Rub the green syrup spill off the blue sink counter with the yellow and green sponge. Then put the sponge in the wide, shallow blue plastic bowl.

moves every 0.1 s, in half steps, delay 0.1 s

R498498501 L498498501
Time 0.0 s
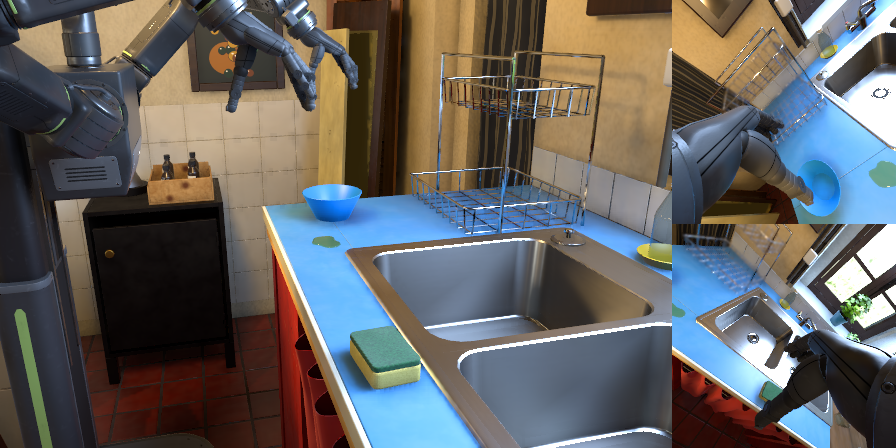C518 R481522443500600500597500524081t513490603i518589604m503590605r489590602l476588586e390499416 L499526556500600500403500476081t513510603i518411604m503410605r489410602l476412586e424477606

R503500497
R521512474505500497500
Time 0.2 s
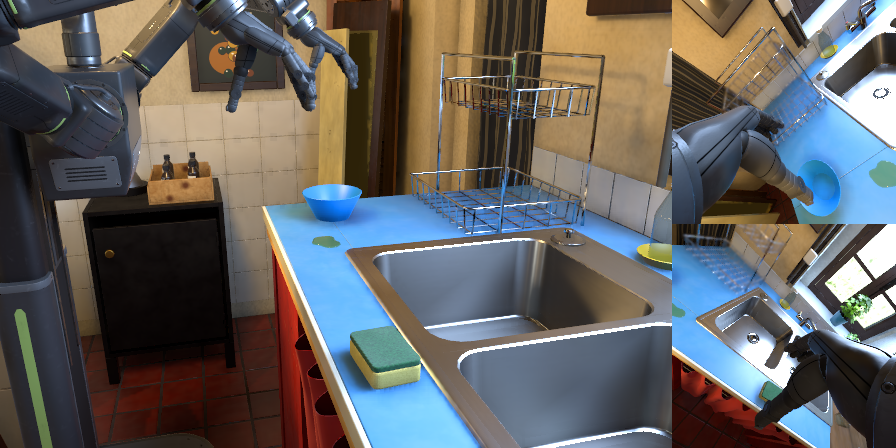C518 R481522443500600500597500524081t513490603i518589604m503590605r489590602l476588586e390499416 L499526556500600500403500476081t513510603i518411604m503410605r489410602l476412586e424477606

R554538439512500493500
R591580400517498490500e567586462
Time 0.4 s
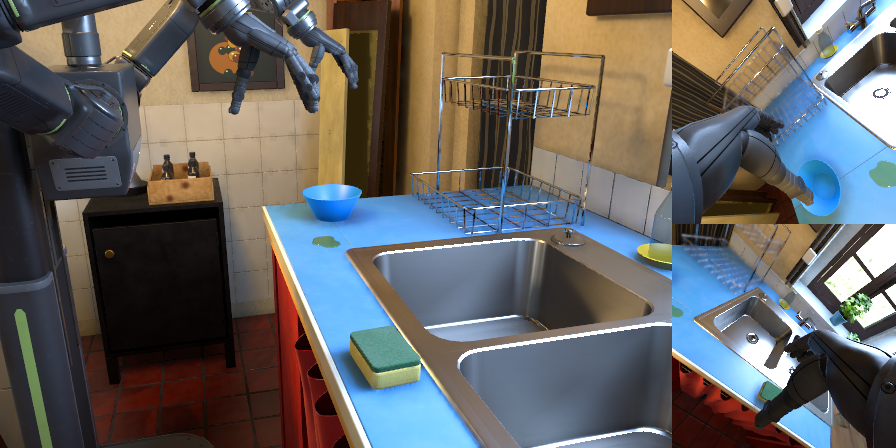C518 R483523441500600502597499524081t513490603i518589604m503590605r489590602l476588586e391500416 L499525556500600500403500476081t513510603i518411604m503410605r489410602l476412586e424477606

R623634373514498491500e594612461
R642688371507498496500e616628470 L498500500
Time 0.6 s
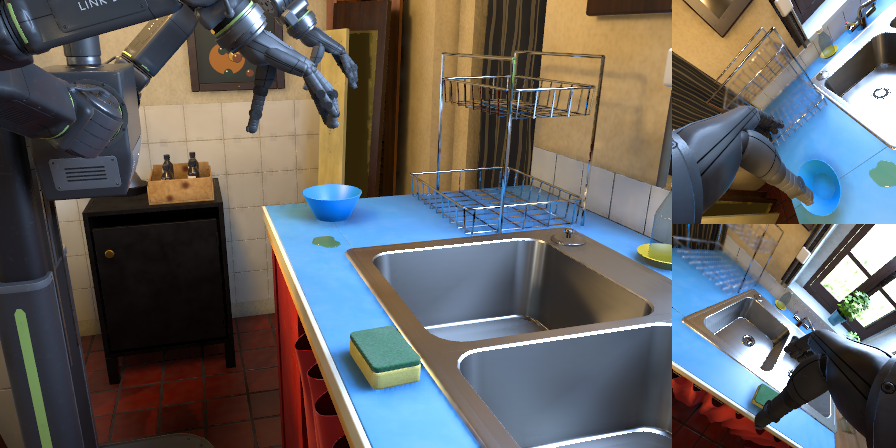C518 R491529433503600507597495525081t513490603i518589604m503590605r489590602l476588586e395505413 L499525556500600500403500476081t513510603i518411604m503410605r489410602l476412586e424477606

R639722391496494501500e628624487
R623724424485490505500e625608503
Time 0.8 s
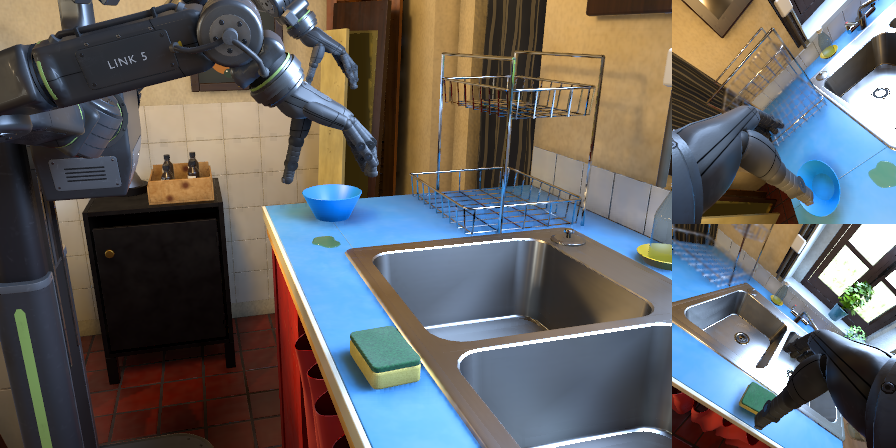C518 R503545421504599511597493525081t513490603i518589604m503590605r489590602l476588586e404516410 L499526555500600500403500476081t513510603i518411604m503410605r489410602l476412586e424477606

R593692456478488507500
R558636479480490506500
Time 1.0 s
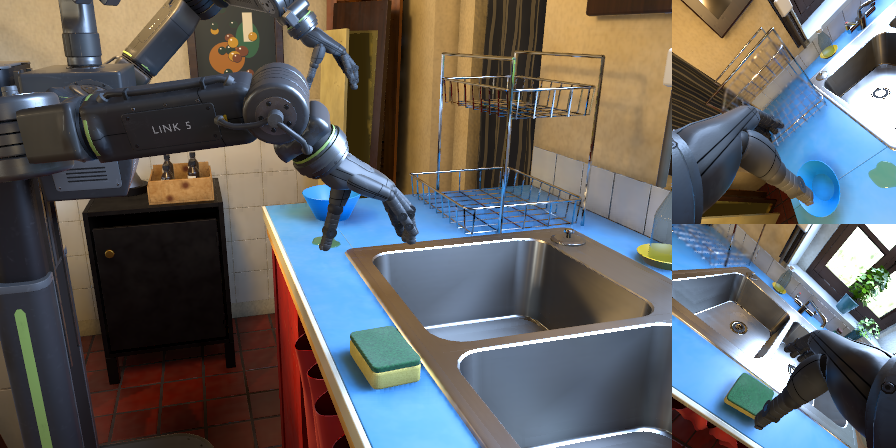C518 R513563415502600508596496528081t513490603i518589604m503590605r489590602l476588586e415525410 L499526555500600500403500476081t513510603i518411604m503410605r489410602l476412586e424477606

R529576490485494503500
hold
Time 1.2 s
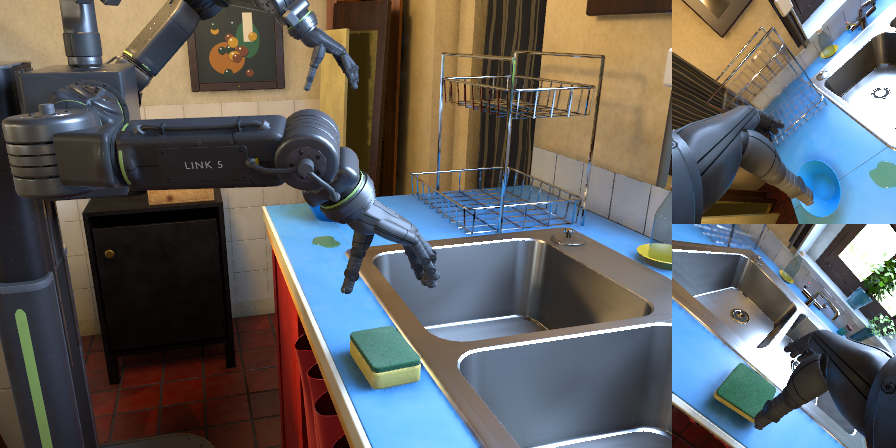C518 R518574414500600503595500531081t513490603i518589604m503590605r489590602l476588586e422531412 L499526556500600500403500476081t513510603i518411604m503410605r489410602l476412586e424477606

hold
hold
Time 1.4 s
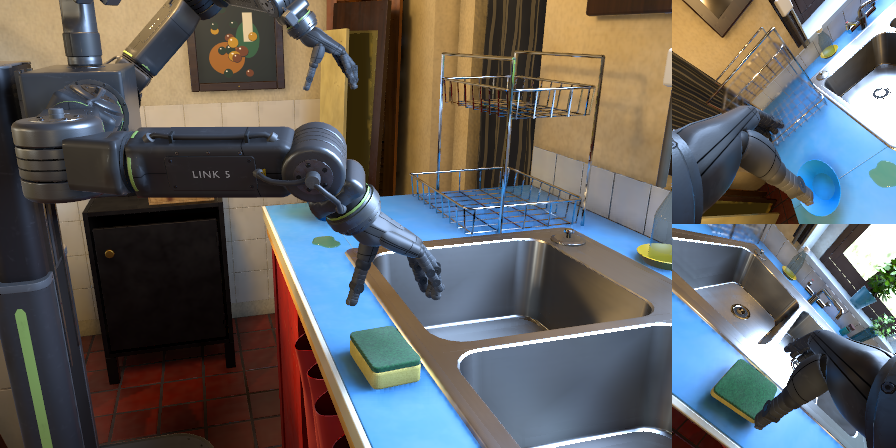C518 R519577413500600501595500532081t513490603i518589604m503590605r489590602l476588586e424532412 L499526556500600500403500476081t513510603i518411604m503410605r489410602l476412586e424477606

hold
hold
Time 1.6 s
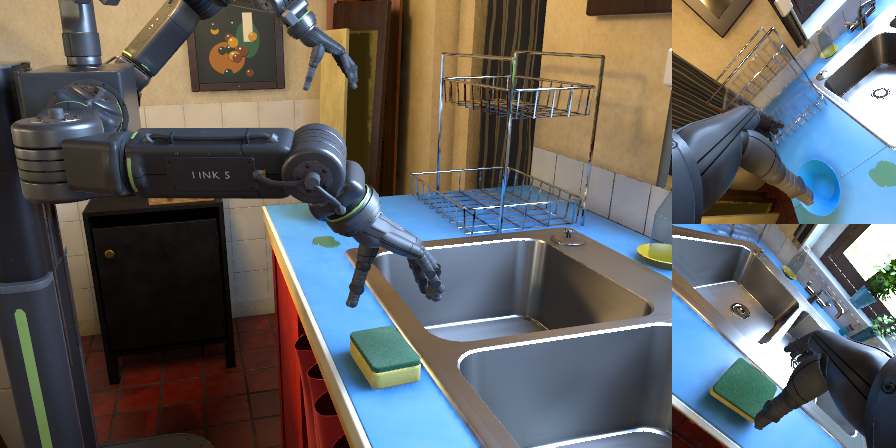C518 R519577413500600500595500532081t513490603i518589604m503590605r489590602l476588586e424532412 L499525555500600500403500476081t513510603i518411604m503410605r489410602l476412586e424477606

hold
hold
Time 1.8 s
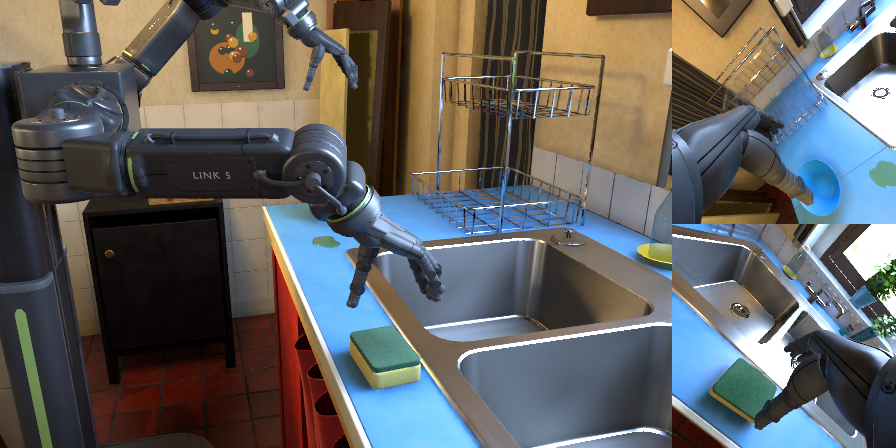C518 R519577413500600500595500532081t513490603i518589604m503590605r489590602l476588586e424532412 L499526555500600500403500476081t513510603i518411604m503410605r489410602l476412586e424477606

R495496503
hold
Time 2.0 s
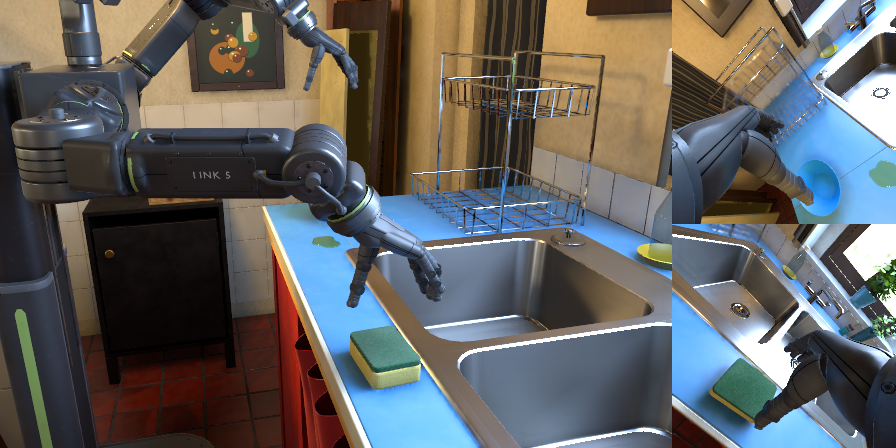C518 R519577413500600500595500532081t513490603i518589604m503590605r489590602l476588586e424532412 L499526555500600500403500476081t513510603i518411604m503410605r489410602l476412586e424477606

R495496503
hold
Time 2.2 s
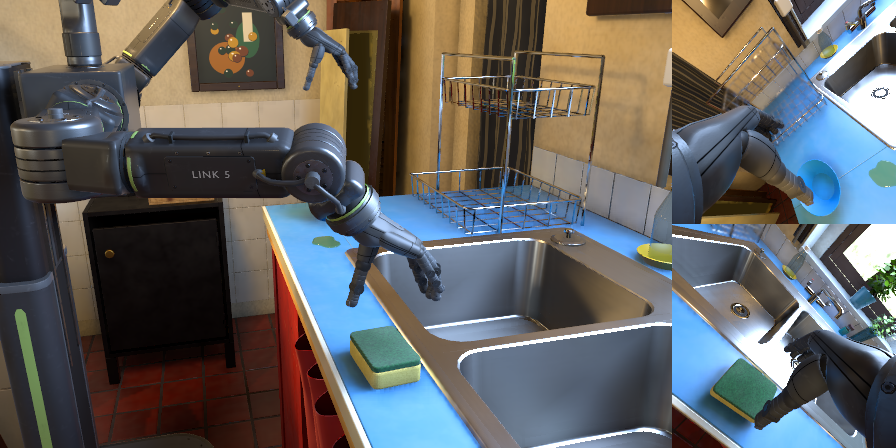C518 R519577413500600500595500532081t513490603i518589604m503590605r489590602l476588586e424532412 L499526555500600500403500476081t513510603i518411604m503410605r489410602l476412586e424477606

hold
R493518503
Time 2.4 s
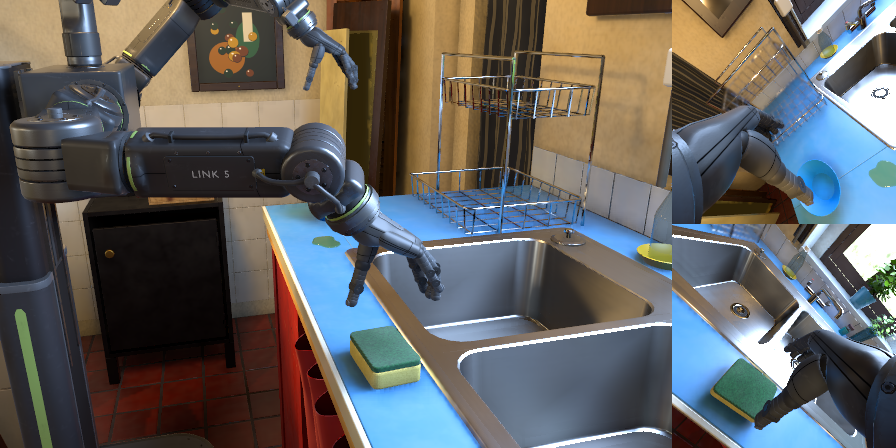C518 R519577413500600500595500532081t513490603i518589604m503590605r489590602l476588586e424532412 L499526555500600500403500476081t513510603i518411604m503410605r489410602l476412586e424477606

R491540504
R490564506
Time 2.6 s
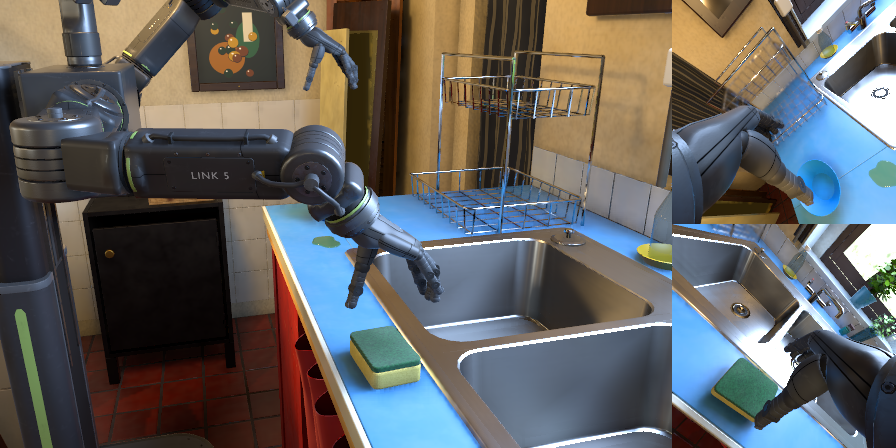C518 R519578413500600500595500532081t513490603i518589604m503590605r489590602l476588586e423532412 L499526555500600500403500476081t513510603i518411604m503410605r489410602l476412586e424477606

R490578508
R490580506
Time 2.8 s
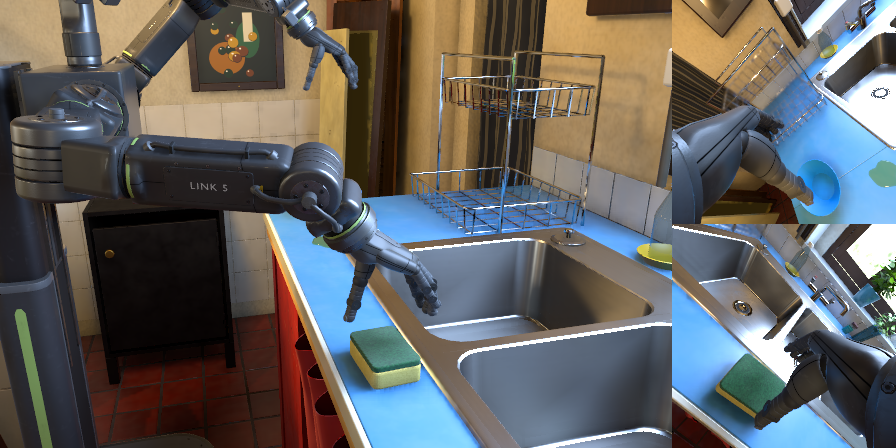C518 R518584413500600500595500532081t513490603i518589604m503590605r489590602l476588586e423532412 L499526555500600500403500476081t513510603i518411604m503410605r489410602l476412586e424477606

R493572504
R495554503
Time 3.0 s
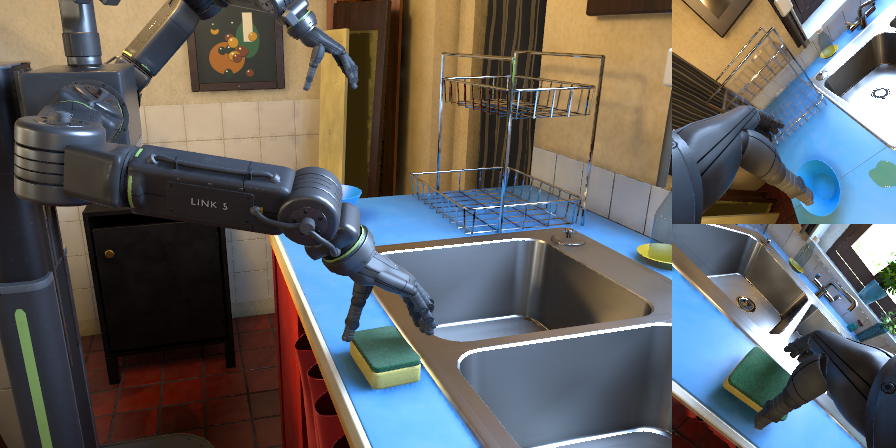C518 R517591414500600500595500532081t513490603i518589604m503590605r489590602l476588586e423533412 L499526555500600500403500476081t513510603i518411604m503410605r489410602l476412586e424477606

R496540501
R498522501
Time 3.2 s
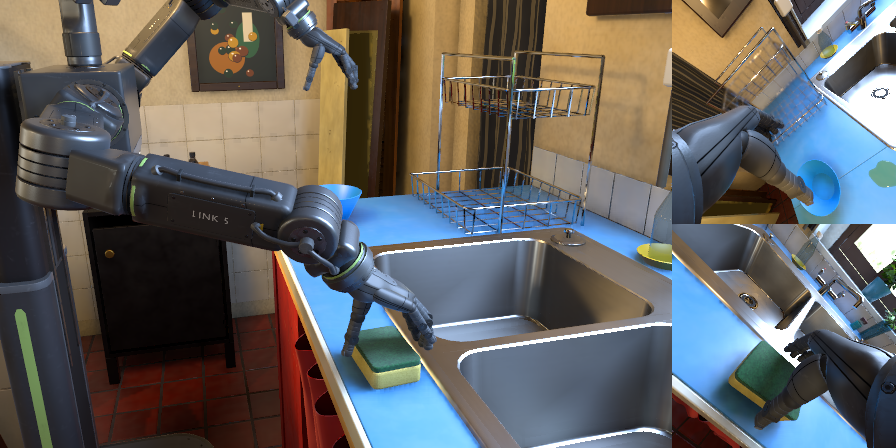C518 R517595414500600500595500532081t513490603i518589604m503590605r489590602l476588586e424534412 L499526555500600500403500476081t513510603i518411604m503410605r489410602l476412586e424477606

R498510501
hold
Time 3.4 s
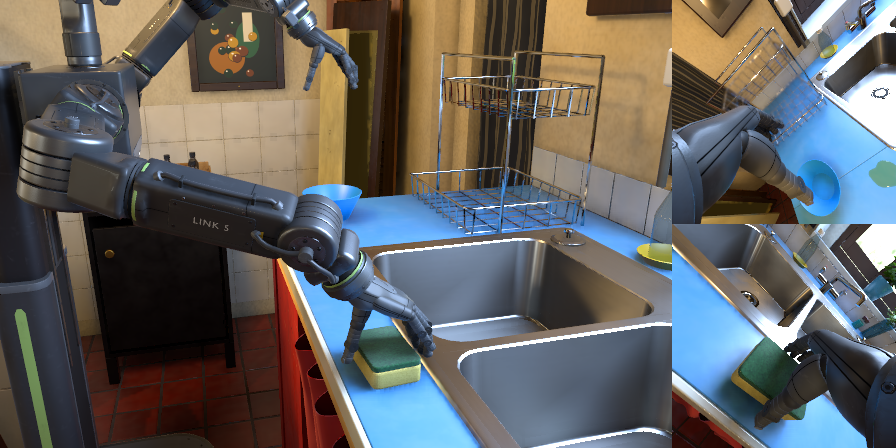C518 R517597414500600500595500532081t513490603i518589604m503590605r489590602l476588586e424534412 L499526555500600500403500476081t513510603i518411604m503410605r489410602l476412586e424477606

hold
hold
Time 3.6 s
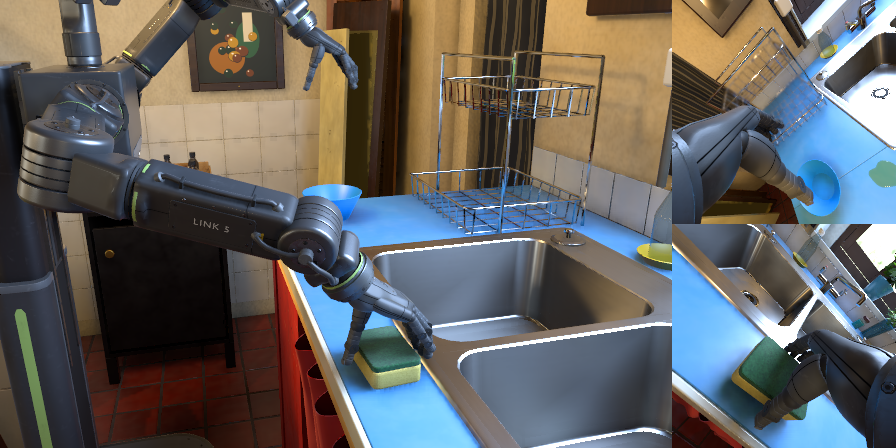C518 R517598414500600500595500532081t513490603i518589604m503590605r489590602l476588586e424535412 L499526555500600500403500476081t513510603i518411604m503410605r489410602l476412586e424477606

Rt500502501i500498501m500497500r500497500l500498501
Rt500508501i500492501m500492500r500492500l500494503
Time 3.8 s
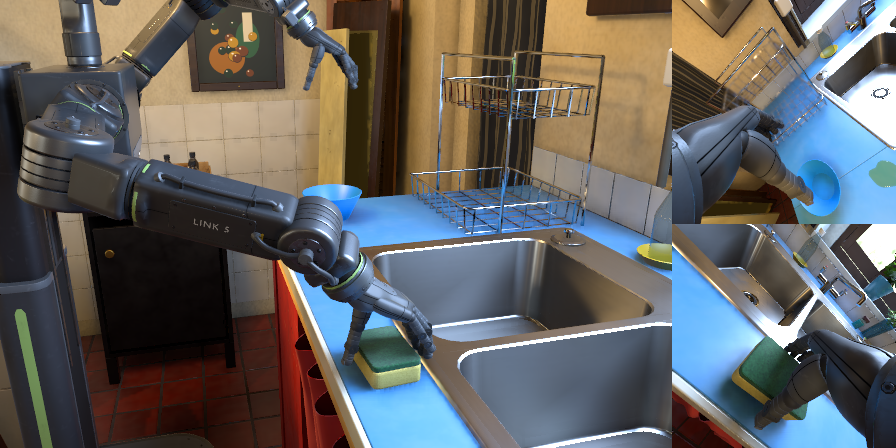C518 R517598414500600500595500532081t513490603i518589604m503590605r489590602l476588586e425535412 L499526555500600500403500476081t513510603i518411604m503410605r489410602l476412586e424477606

Rt500511501i500488501m500488500r500488500l500492504
Rt500512500i500488500m500488500r500488500
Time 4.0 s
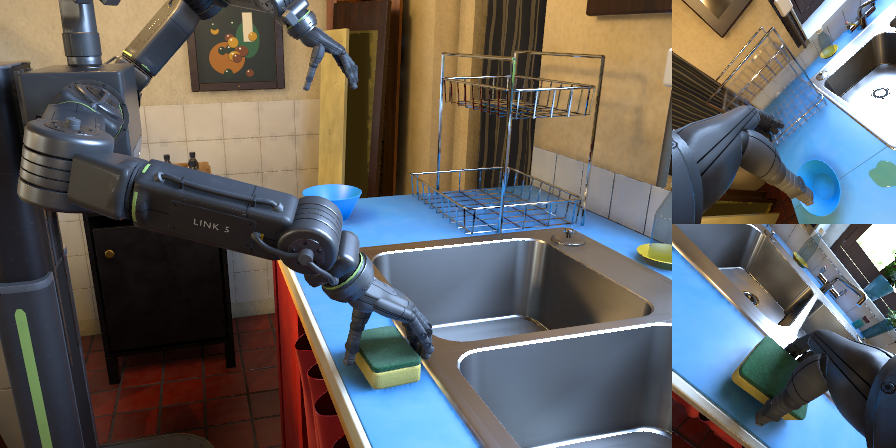C518 R517598414500600500595500532078t513494604i518584606m503585605r490585602l476584588e425535412 L499526555500600500403500476081t513510603i518411604m503410605r489410602l476412586e424477606

Rt500512500i500489500m500488500r500488500l500494503
Rt500512500i500489500m500488500r500488500l501491502
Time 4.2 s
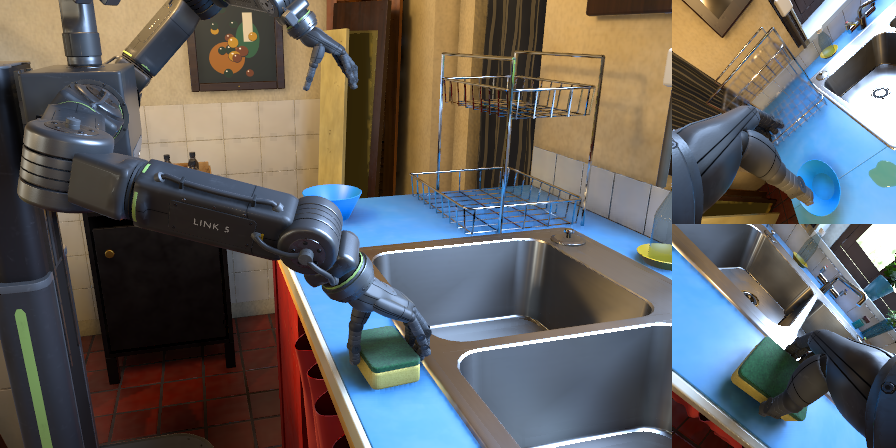C518 R517598414500600500595500532063t513501604i518576605m503577605r490577602l476580590e425535412 L499526555500600500403500476081t513510603i518411604m503410605r489410602l476412586e424477606

Rt500505500i500498500m500499500r500494500
Rt500508500i500497500m500499500r500495500l500493501
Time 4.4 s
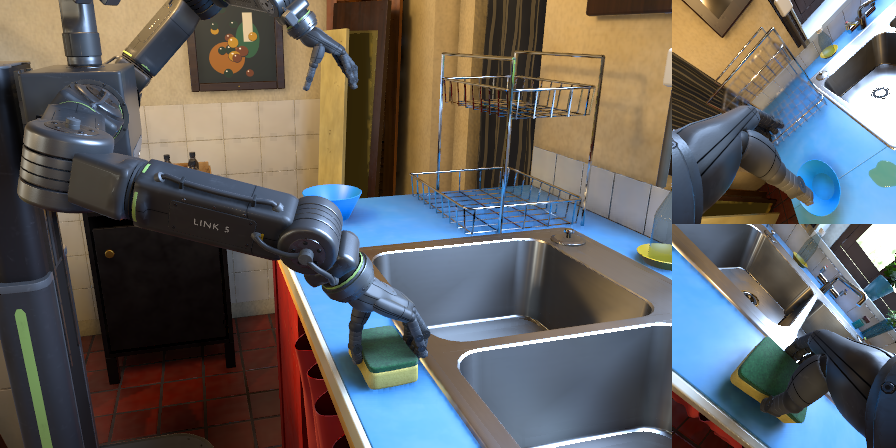C518 R517598414500600500595500532054t513504604i518571606m503571605r489571602l477574592e425535412 L499526555500600500403500476081t513510603i518411604m503410605r489410602l476412586e424477606

R497494503i500498500l500496500 L495498505
R496476509 L485496519
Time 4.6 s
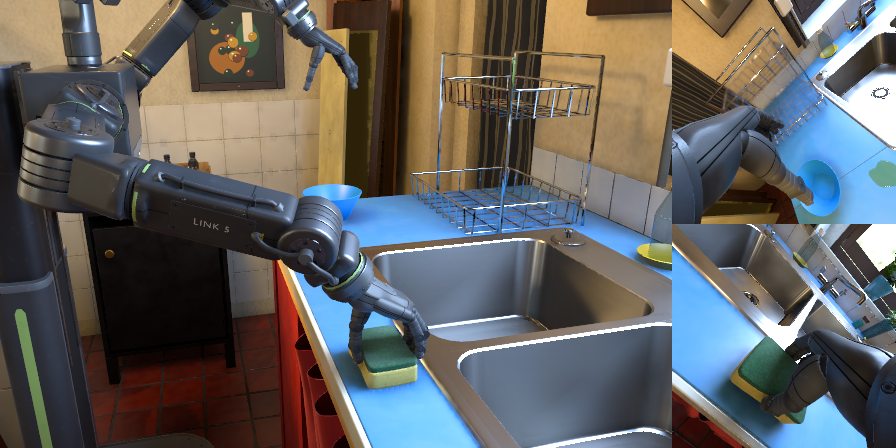C518 R517598414500600500595500532055t513505604i518572605m503573605r489570602l477571592e425535412 L499526555500600500403500476081t513510603i518411604m503410605r489410602l476412586e424477606

R495452521t499507500r500497500 L472492539
R490430551 L457488562
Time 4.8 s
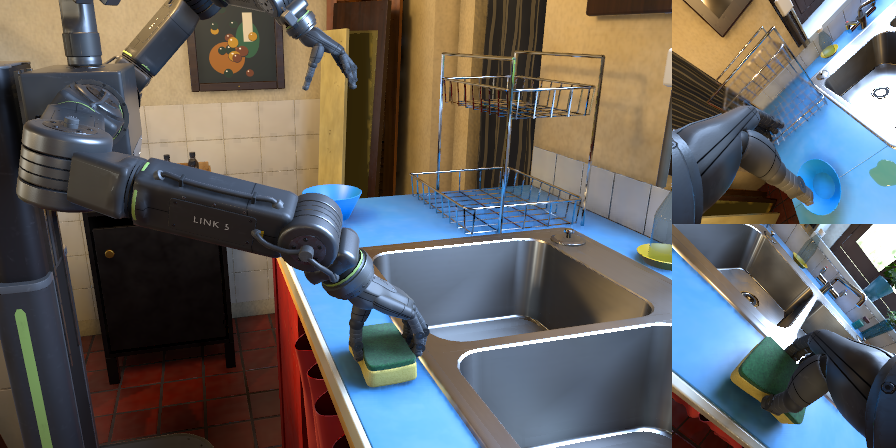C518 R517596414500600500595500532054t514506604i518572606m503572605r489570602l477569592e424534412 L498525557500600500403500476081t513510603i518411604m503410605r489410602l476412586e423477607

R483418580m500499500r500497500 L444484579
R478432610l500499500 L437482590e438494578
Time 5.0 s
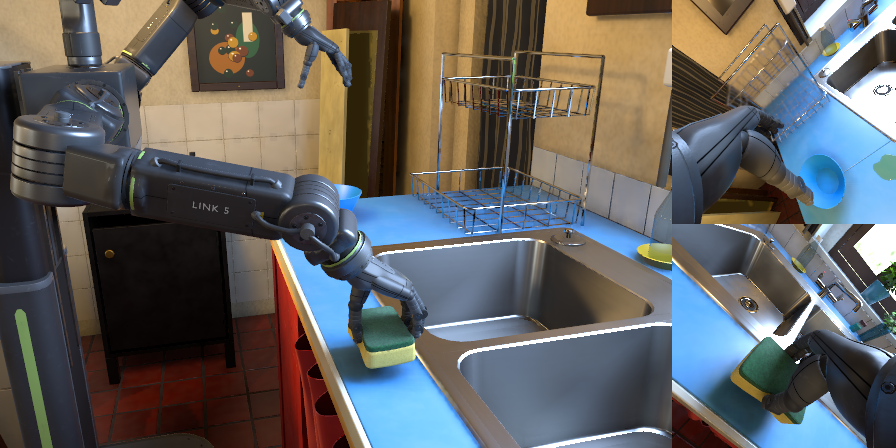C518 R517590418500600500595500532053t513507604i518571606m503572605r489569602l477569592e423533412 L495525562500600500403500476081t513510603i518411604m503410605r489410602l476412586e421476611

R476450628500498498500 L435482593e434498579
R475474640 L435482593e430502580
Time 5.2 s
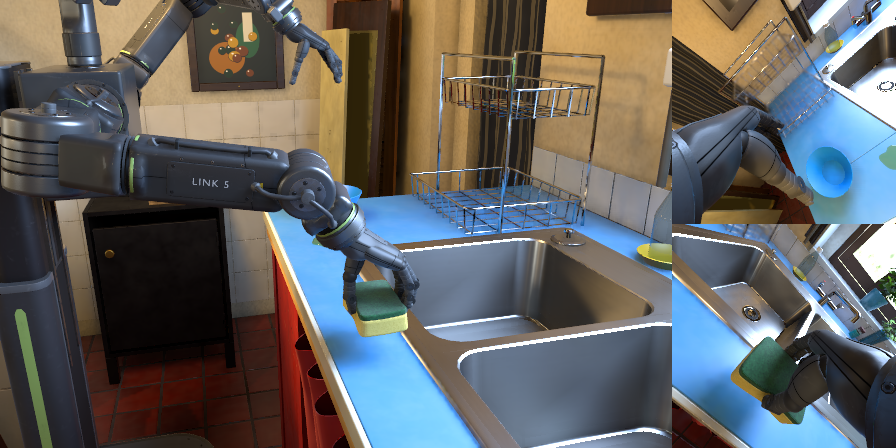C518 R515585428500600499595500532053t513507604i518571606m503572605r489569603l477569592e420530411 L489523569500600500403500476081t513510603i518411604m503410605r489410602l476412586e416476618

R474488646502496500500i500497500 L435482593e430510580
R473496648502496500500 L434482595e428518577
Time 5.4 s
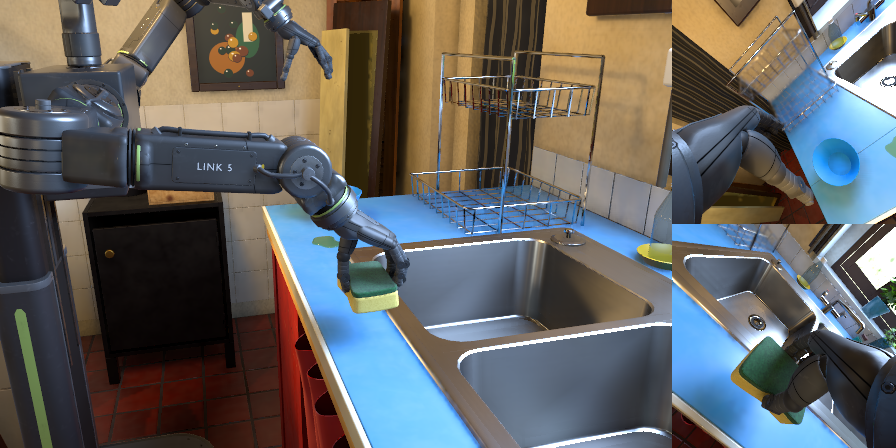C518 R513583439500600499595500533052t513507604i518571606m503572605r489569603l477568592e420530411 L484522576501600500403501476081t513510603i518411604m503410605r489410602l476412586e410476625

R473496650 L434482595e427524575
R473496650502496499500m500499500 L435482593e428528571
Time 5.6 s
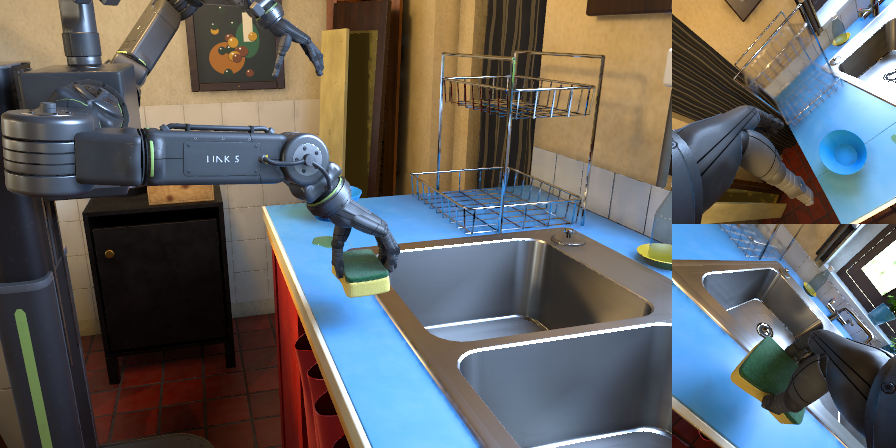C518 R511583451500600500594500534052t513507604i518571606m503572605r489569603l477568592e421530411 L479520584500600500403500476081t513510603i518411604m503410605r489410602l476412586e404477631

R471498649 L438484586e431532564
R471498647e564538525 L450486572e445530549
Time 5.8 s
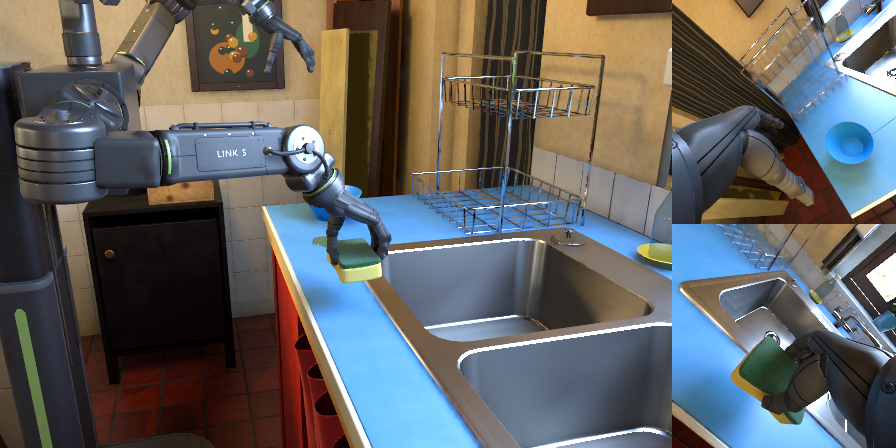C518 R509583463500600500594500534052t513507604i518571606m503572605r489569603l477568592e424533412 L474519591501600500403501476081t513510603i518411604m503410605r489410602l476412586e397479638

R473498648500496500500 L462490555e459524535
R473496648500496500500r500497500 L478494534
